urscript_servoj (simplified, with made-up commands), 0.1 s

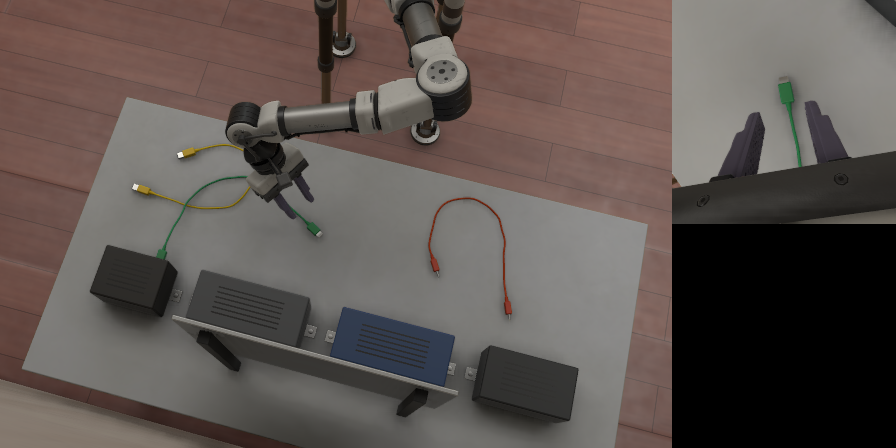R joints -28 107 96 111 101 103 -134, 728 -112 74, 34 45 -83, 81 -59 1, 40. Torso joints 541. Base. Camera 1203 46 1509, -30 -5 -95, -15 99 -1
servoj([-0.4873, 1.8682, 1.6811, 1.9355, 1.7546, 1.7897, -2.3473])
rq_move(163)
set_torso([0.541])
set_base([0.000, 0.000, 0.0000])

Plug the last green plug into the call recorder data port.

servoj([-0.4907, 1.8608, 1.6929, 1.9320, 1.7672, 1.7795, -2.3431])
rq_move(176)
